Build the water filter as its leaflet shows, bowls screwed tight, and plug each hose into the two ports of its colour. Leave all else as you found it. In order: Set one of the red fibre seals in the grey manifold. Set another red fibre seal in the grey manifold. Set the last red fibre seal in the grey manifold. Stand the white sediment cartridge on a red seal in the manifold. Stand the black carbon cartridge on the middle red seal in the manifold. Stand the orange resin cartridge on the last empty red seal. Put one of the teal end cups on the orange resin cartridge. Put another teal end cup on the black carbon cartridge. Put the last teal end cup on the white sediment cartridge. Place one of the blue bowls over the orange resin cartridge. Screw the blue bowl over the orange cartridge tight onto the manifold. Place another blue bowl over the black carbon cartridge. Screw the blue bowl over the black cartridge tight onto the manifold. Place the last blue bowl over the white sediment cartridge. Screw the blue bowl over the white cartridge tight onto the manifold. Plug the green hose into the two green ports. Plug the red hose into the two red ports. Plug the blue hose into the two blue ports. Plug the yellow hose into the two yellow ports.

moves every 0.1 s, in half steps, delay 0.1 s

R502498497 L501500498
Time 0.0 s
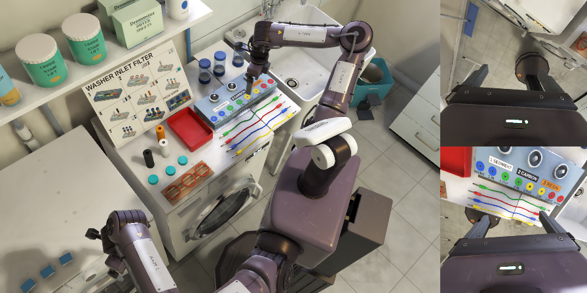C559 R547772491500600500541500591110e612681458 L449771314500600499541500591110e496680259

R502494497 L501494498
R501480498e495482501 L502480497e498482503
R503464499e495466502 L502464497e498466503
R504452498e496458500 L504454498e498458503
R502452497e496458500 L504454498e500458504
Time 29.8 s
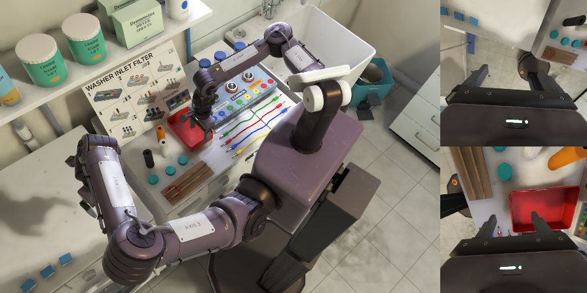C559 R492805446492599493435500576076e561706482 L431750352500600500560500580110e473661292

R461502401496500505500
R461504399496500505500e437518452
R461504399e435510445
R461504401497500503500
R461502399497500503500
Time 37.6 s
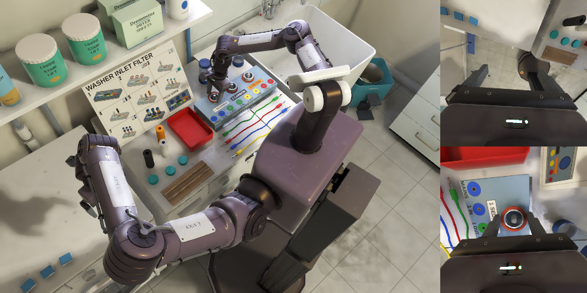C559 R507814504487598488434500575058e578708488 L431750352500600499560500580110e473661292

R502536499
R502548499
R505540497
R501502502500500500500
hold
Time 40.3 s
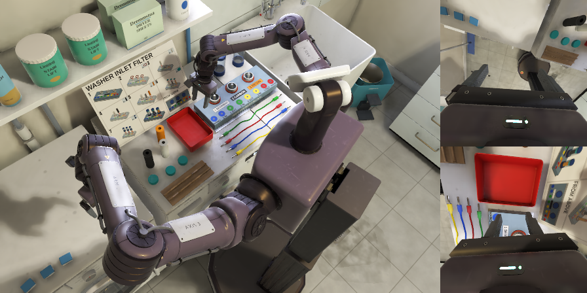C559 R491797480489598486421500561051e570700486 L431750352500600499560500580110e473661292

R443496418500478500500
R441496418500480500500
R443496416500480500500e426498455
R443496418500480500500
R442494420500480500500
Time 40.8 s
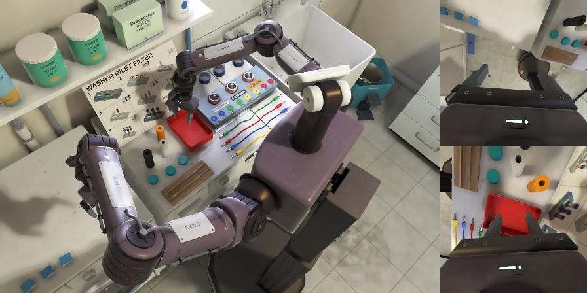C559 R474796458492598484410500544051e551700476 L431750352500600499560500580110e473661292

R444494421499482502500
R449498426499488502500
R456504437500494500500
R473514459
R489522480
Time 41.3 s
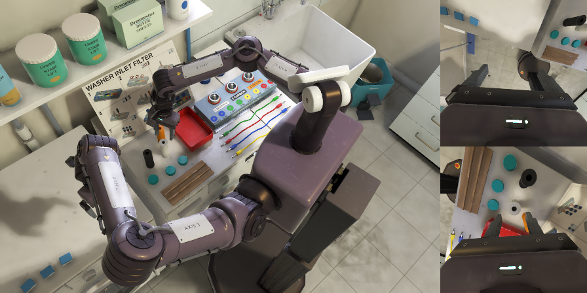C559 R459796438495598483406500533051e534702460 L431750352500600500560500580110e473661292

R499516496
hold
hold
hold
hold
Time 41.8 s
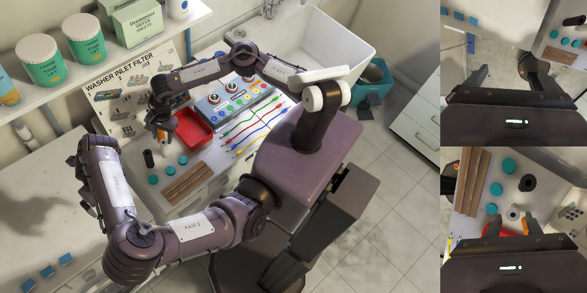C559 R458799437494598483406500533051e532704457 L431750352500600499560500580110e473661292

hold
hold
R506498502
hold
hold
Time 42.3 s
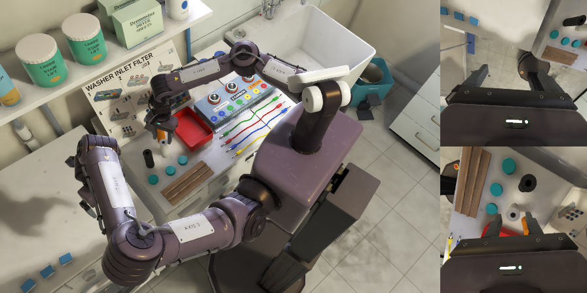C559 R458799437494598483406500533051e532704457 L431750352500600500560500580110e473661292

hold
R505518497
R505538497
R505548497
R505546497
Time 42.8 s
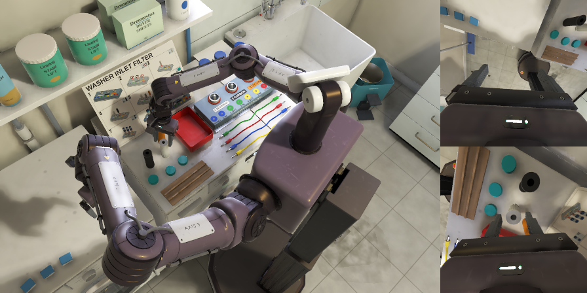C559 R458805436494598483406500533051e532707456 L431750352500600500560500580110e473661292

R505540497
R503530497
R505514497
R504502499
hold
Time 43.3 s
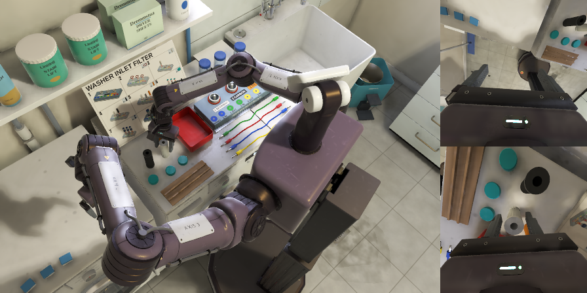C559 R458813436495598483406500533051e531713454 L431750352500600500560500580110e473661292

R504498501499500502474
hold
R504498499500500500500
hold
hold
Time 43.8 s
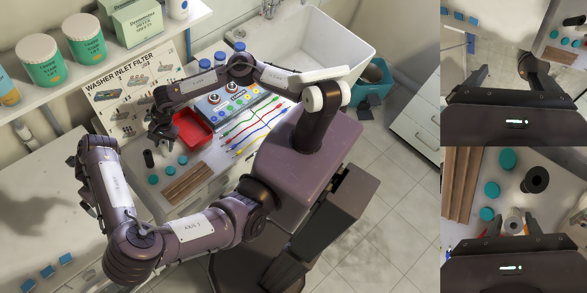C559 R458813436494598483406500533043e531713454 L431750352500600500560500580110e473661292

hold
R504494501
R505474504
R512450508e505468518
R528436525e520456539
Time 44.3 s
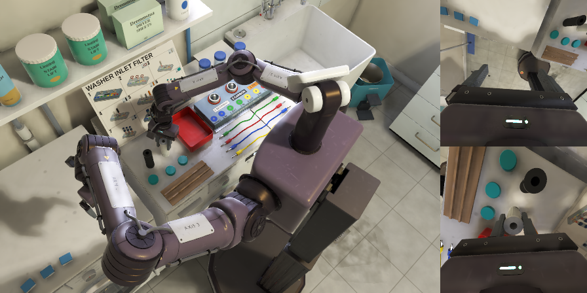C559 R458809436494598483406500533034e531712455 L431750352500600500560500580110e473661292

R543432546e537452551
R553440562
R559456570
R561470576
R560478580
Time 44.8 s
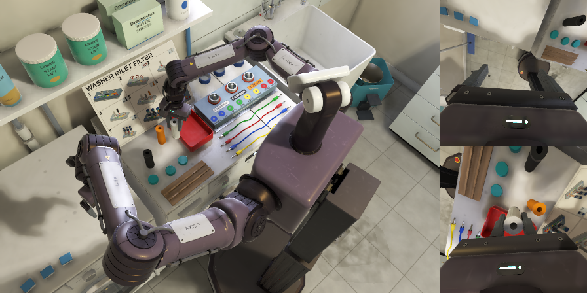C559 R470795451494598483406500533034e543700470 L431750352500600500560500580110e473661292

R559484582
R560488580
R559492582e546486526
R559492582
R559492582
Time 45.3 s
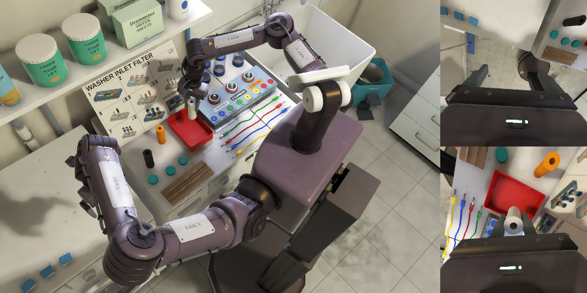C559 R486791474494598483406500533034e560696481 L431750352500600500560500580110e473661292

R561492583
R562492581
R558492580
R553496574
R548502564e515498505
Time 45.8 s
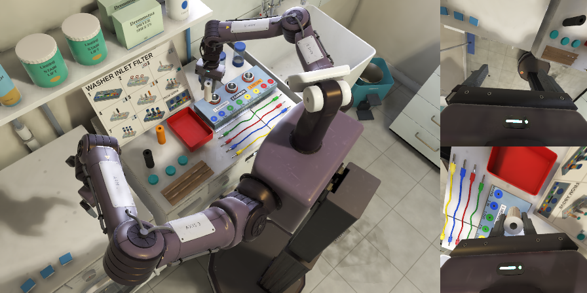C559 R502789496494598483406500533034e573694486 L431750352500600500560500580110e473661292

R533512543e502502501
R517520520e490508497
R507516506e492512500
Re494508500
hold
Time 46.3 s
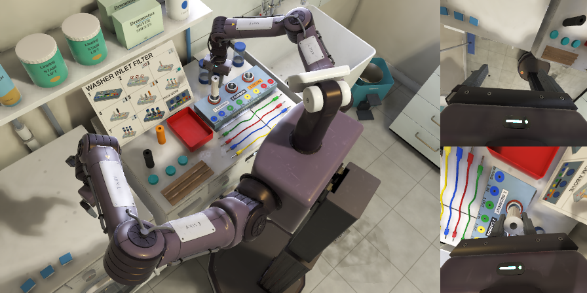C559 R508793505494598483406500533034e576695487 L431750352500600499560500580110e473661292

hold
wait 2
R501498498
hold
R501498496
hold
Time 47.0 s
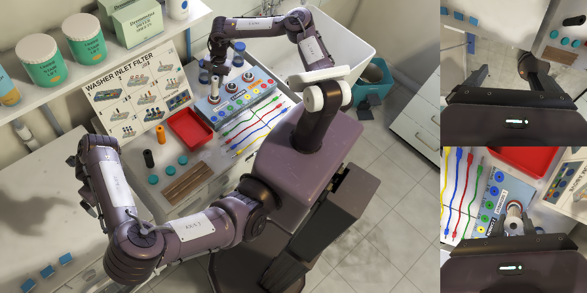C559 R508793505494598483406500533034e576695487 L431750352500600499560500580110e473661292

hold
hold
R502504499
R503512497
R501520496
R501524496
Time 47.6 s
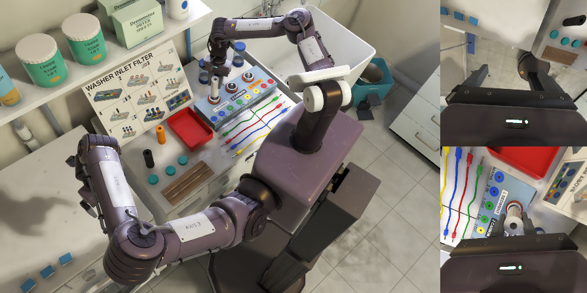C559 R508794504494598483406500533034e576696487 L431750352500600499560500580110e473661292

R503528497
R502530499
R502534499
R502534499
R504522499
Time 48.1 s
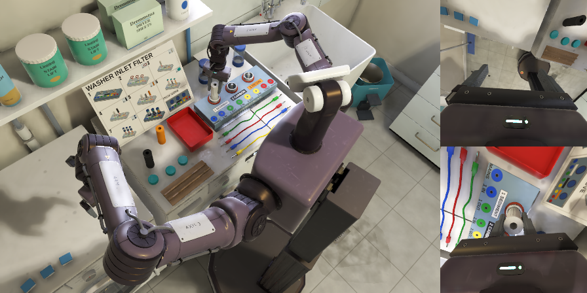C559 R508803504494598483406500533034e574700487 L431750352500600499560500580110e473661292

R504522499
R504514499
R504506499
R504504499
hold
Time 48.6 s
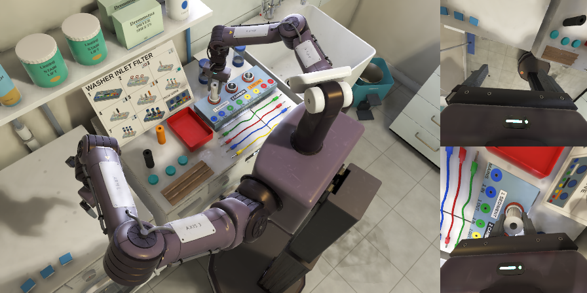C559 R508803504494598483406500533034e573700487 L431750352500600500560500580110e473661293

hold
hold
R504504499500500500517
hold
hold
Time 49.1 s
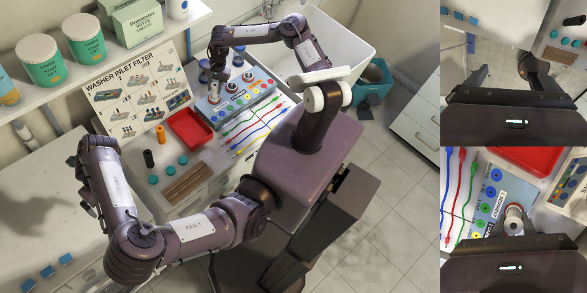C559 R508803504494598483406500533034e573700487 L431750352500600499560500580110e473661292

hold
hold
hold
R502494499
R502480499
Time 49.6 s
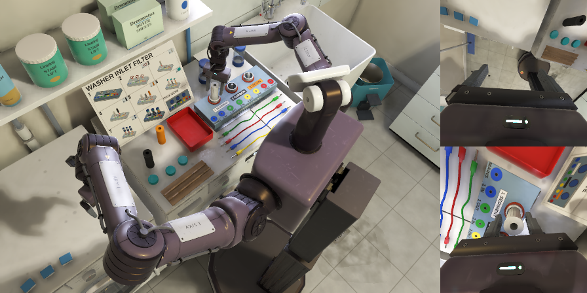C559 R508803504494598483406500533051e574701487 L431750352500600499560500580110e473661292

R500466494
R489470467e496480499
R479482437500502500500
R468492418498508499500
R458496408496512501500
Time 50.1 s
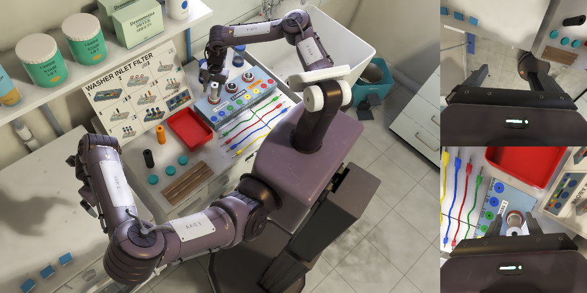C559 R504797495494598483406500534051e574697487 L431750352500600499560500580110e473661292

R449498406495516503500
R444500408494518505500
R438500415493518504500e454512486
R432498419493520502500
R427496422495520503500
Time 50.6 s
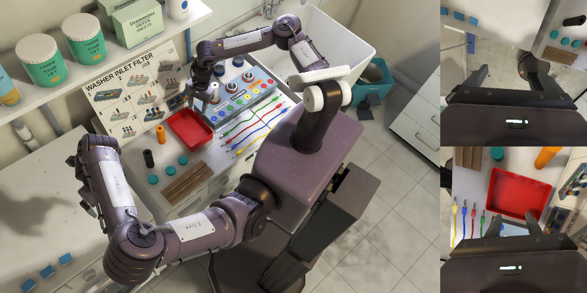C559 R488797470488597479413500549051e567700485 L431750352500600499560500580110e473661292

R428496425494520505500
R429494423494520505500
R431494423494520505500
R432494421494520507500e444516463
R432492421496520507500e442510458
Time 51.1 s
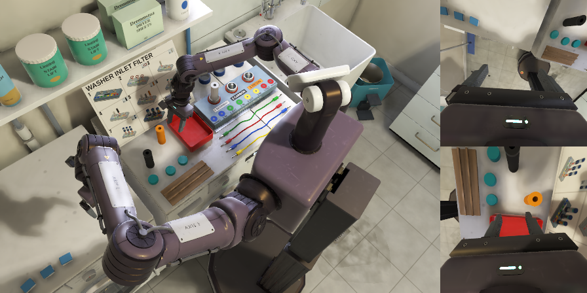C559 R467796449481596477424500565051e552705477 L431750352500600499560500580110e473661292

R433490424496518505500
R433492424496516505500
R439498430497510503500
R447500438499506502500
R464512458
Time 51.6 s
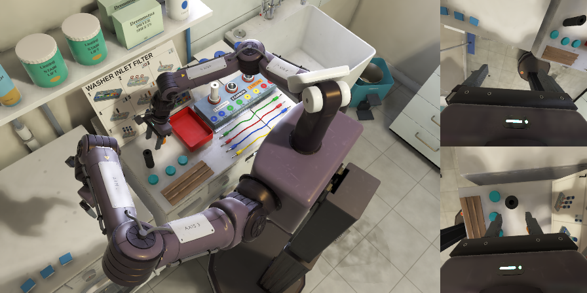C559 R448795428475594477434500575051e537709463 L431750352500600500560500580110e473661292

R483522478
R497516495
R504504501
hold
hold
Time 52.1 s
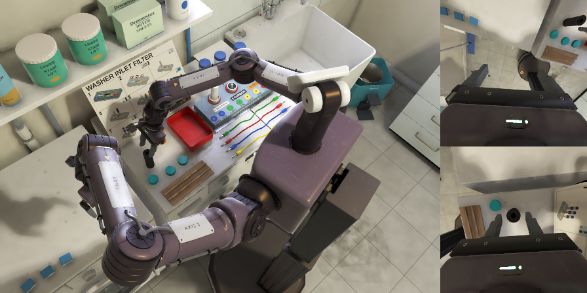C559 R444799424474594478435500576051e532711456 L431750352500600499560500580110e473661292

hold
R502498499
R502508499
R502528499
R501542498
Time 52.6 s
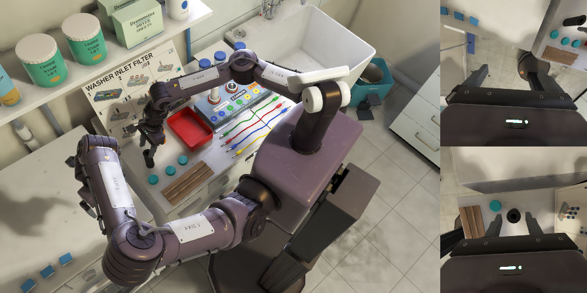C559 R443801424474594478435500576051e532712455 L431750352500600500560500580110e473661292

R499544498
R501542496
R501536496
R501522498
hold
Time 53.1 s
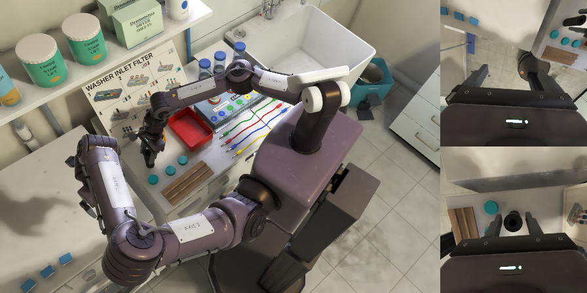C559 R442812423474594478435500576051e530718450 L431750352500600500560500580110e473661292

hold
R504498499500500500474
R504498499
hold
hold
hold
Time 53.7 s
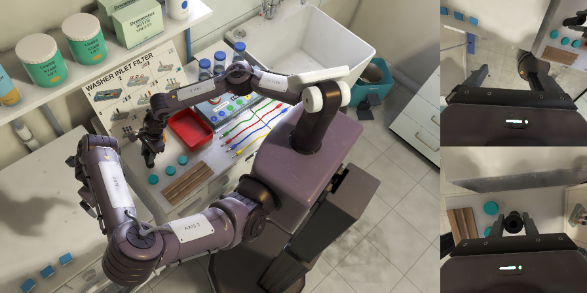C559 R442813423474594478435500576034e529719449 L431750352500600500560500580110e473661292

hold
R506494502
R509472505
R517450513e510468528
R538440534e527460556
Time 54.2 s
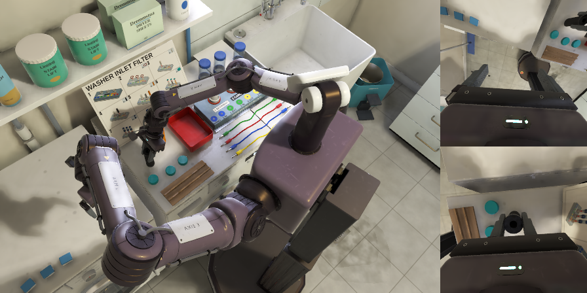C559 R443809424474594478435500576034e530718451 L431750352500600500560500580110e473661292

R559440555e547464574
R568446566e559472576
R571452571e566472567
R573460572e570474560
R570460573e566472553
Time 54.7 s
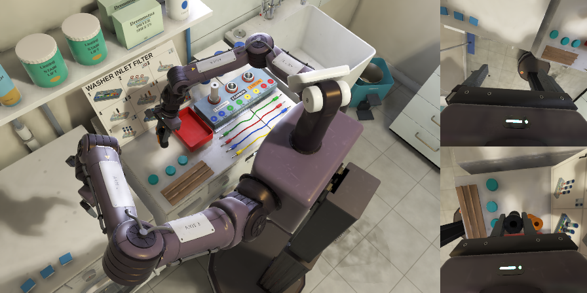C559 R459794440474594478435499576034e545708471 L431750352500600500560500580110e473661292

R570464573
R570462575
R572464575
R570464575
R567464576
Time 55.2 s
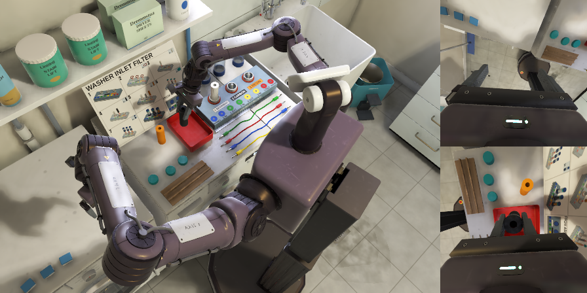C559 R478785460474594478435500576034e566702484 L431750352500600500560500580110e473661292

R567464576e564480517
R569464577e563476512
R569466577e562484510
R569468577e557490506
R567472576e549486502
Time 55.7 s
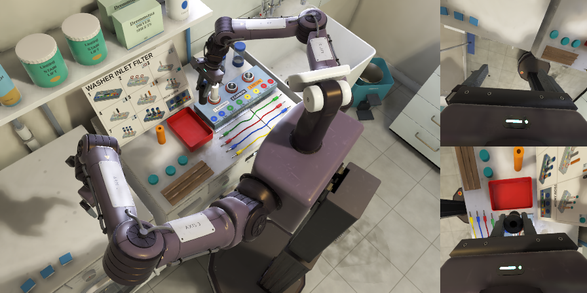C559 R496775482474594478435500576034e586697489 L431750352500600500560500580110e473661292

R568478579500500500500
R568484581
R567496583
R565512582
R560530578
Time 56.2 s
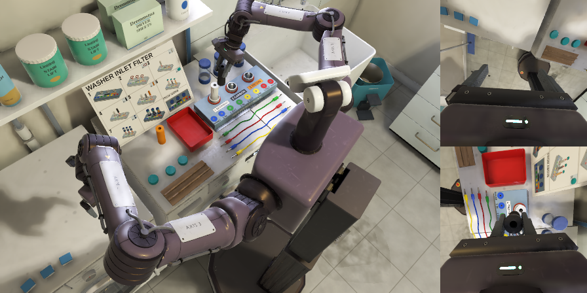C559 R515772504474594477435500576034e600695489 L431750352500600499560500580110e473661292

R552548572
R541564558
R529570542e480518503
R518562524e479516502
R508544509e483514501
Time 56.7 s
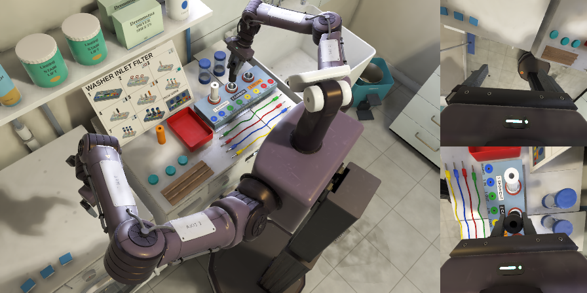C559 R526788521474594477435500576034e600700489 L431750352500600499560501580110e473661292

R504524499
hold
hold
hold
R499504496
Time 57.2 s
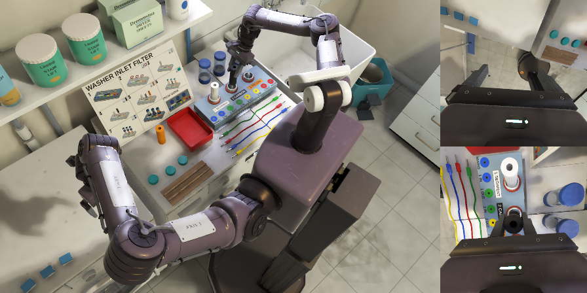C559 R527792521474594478435500576034e599701490 L431750352500600499560500580110e473661292

R497510495
R499518496
R501522496
R501528496
R501530498
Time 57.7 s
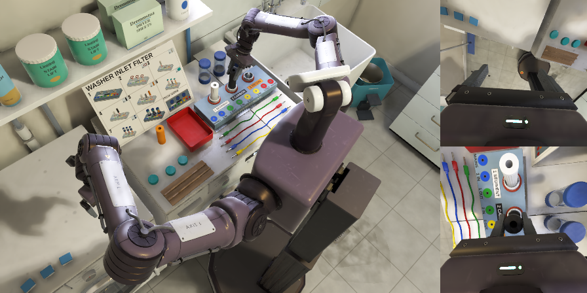C559 R526797521474594478435500576034e598703490 L431750352500600499560500580110e473661292

R501534498
R502534499
R502520499
R504520499500500500500
R504512499
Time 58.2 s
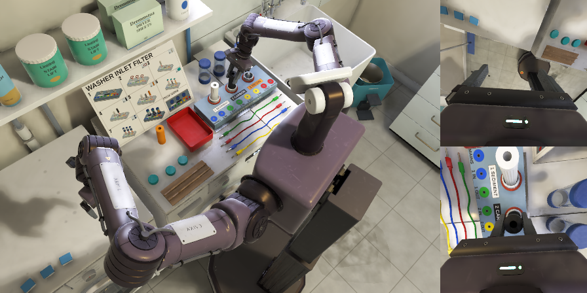C559 R526802521474594478435500576034e595706490 L431750351500600500560500580110e473661292

R504504499
R502502499
hold
hold
hold
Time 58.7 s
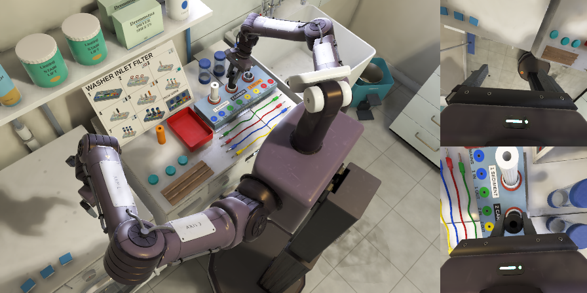C559 R526802521474594477435500576034e596706490 L431750352500600499560500580110e473661292

R503502497500500500517
hold
hold
hold
hold
R502498499
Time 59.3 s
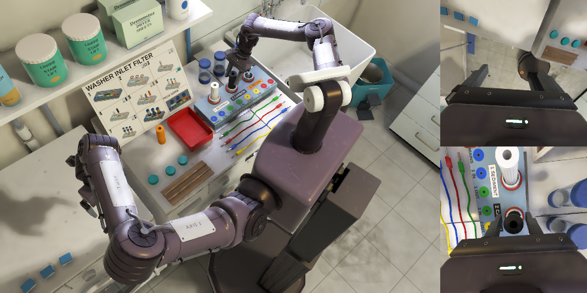C559 R526803521474594477435500576051e596706490 L431750352500600499560500580110e473661292

R502492499
R504470499
R502446499
R484430483502502501500
R461430463502504499500
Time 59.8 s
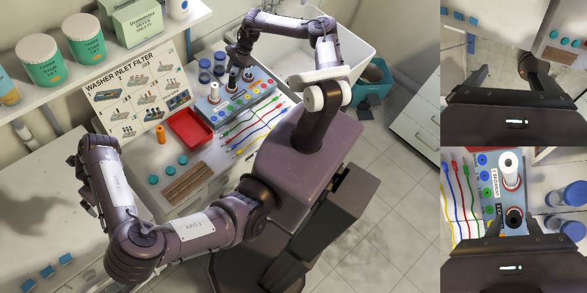C559 R526795521473594478435500576051e598704490 L431750352500600499560500580110e473661292

R439450444501506496500e476480503
R427474430501508496500e464490502
R422492425504510495500e454496501
R424498427504512495500
R424500425504512495500
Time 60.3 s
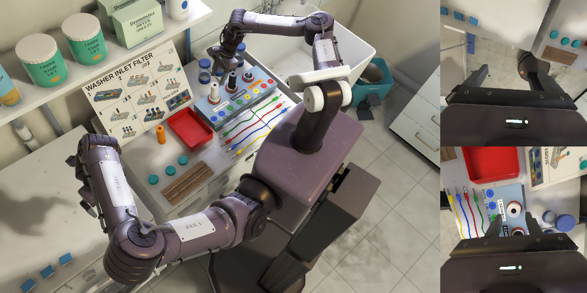C559 R508786504475595482441500581051e594700490 L431750352500600499560500580110e473661292

R427504424504514495500
R426504426503514497500
R426506426504512495500
R426506426504512495500e412500474
R426508426504512495500
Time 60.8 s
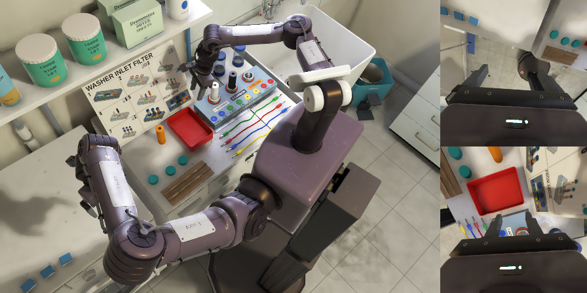C559 R486788484479597488451500587051e575701487 L431750352500600499560500580110e473661292

R427510428504512495500
R428512426501512496500
R428512426503512497500
R429516429503510497500
R433520432501506496500
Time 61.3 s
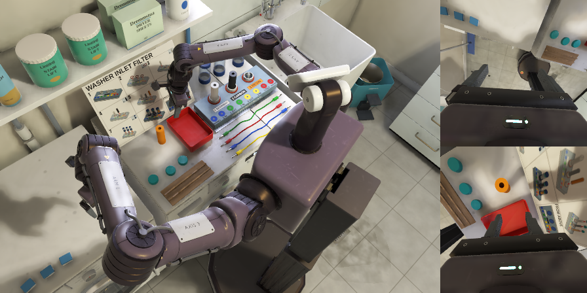C559 R465791464482598493462500592051e551704476 L431750352500600499560500580110e473661292

R440524441501504498500
R461530461
R482530482
R497518495
hold
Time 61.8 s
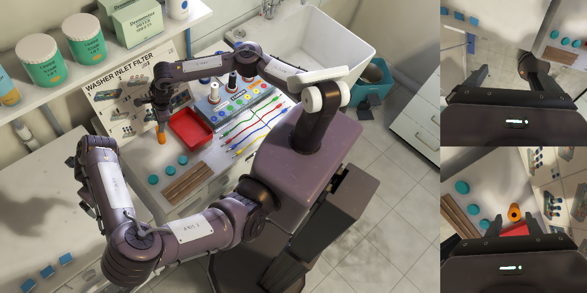C559 R452799453484599494464500593051e536709461 L431750352500600500560500580110e473661292

hold
hold
hold
hold
R506498502
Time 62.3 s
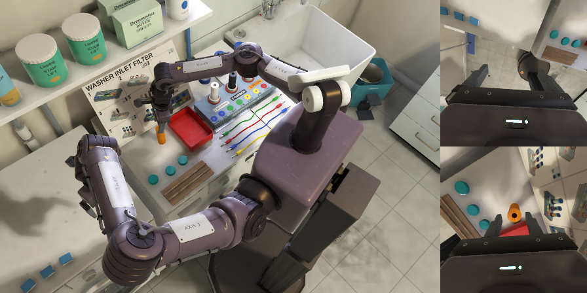C559 R452799453484598494464500593051e535710461 L431750352500600500560500580110e473661292

hold
hold
hold
hold
R504518499
R504538501
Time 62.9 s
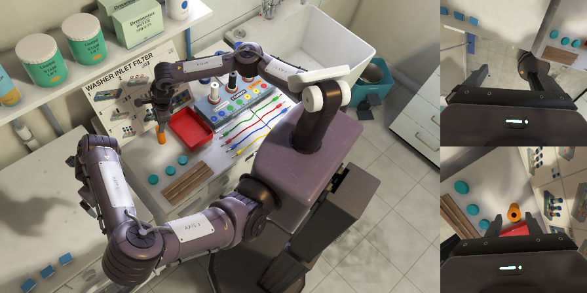C559 R452799453484598494464500593051e536710461 L431750352500600500560500580110e473661292

R504548501
R502546501
R502540499
R502530499
R505516497
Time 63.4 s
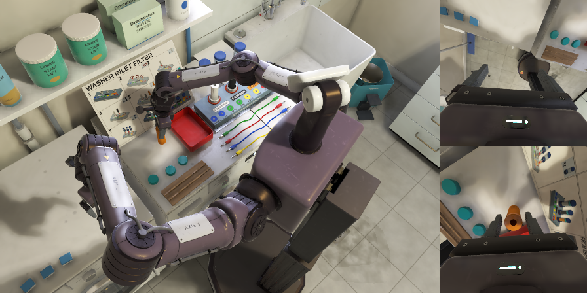C559 R452811453484598494464500593051e534716457 L431750352500600500560500580110e473661292

R504502499
hold
R504498501500500500474
hold
hold
